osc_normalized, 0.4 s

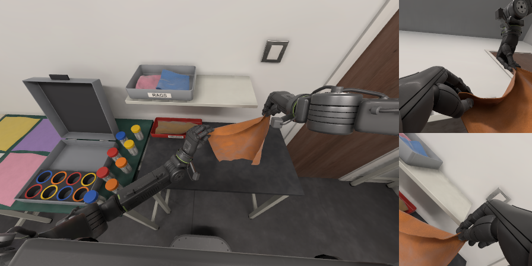R 480 -188 386, 29 5 -95, 94 14 30, 0, tips 11 38 105, 19 42 106, 1 41 107, -10 38 102, -23 40 92. L 477 -17 292, 67 -74 4, -5 -10 -99, 0, tips 14 -37 102, 19 -46 105, 4 -44 104, -11 -41 102, -23 -42 91. Base. Camera 129 3 709, 63 4 -78, 6 -100 0

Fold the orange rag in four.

[-0.077, -0.051, -0.150, 0.003, -0.057, 0.242, 1.00, 0.000, 0.000, 0.000, 0.000, 0.000, 0.000, 0.000, 0.000, 0.000, 0.000, 0.000, 0.000, 0.000, 0.000, 0.000, 0.074, 0.001, -0.021, 0.094, -0.001, -0.072, 1.00, 0.000, 0.000, 0.000, 0.000, 0.000, 0.000, 0.000, 0.000, 0.000, 0.000, 0.000, 0.000, 0.000, 0.000, 0.000, 0.000, 0.000, 0.000]
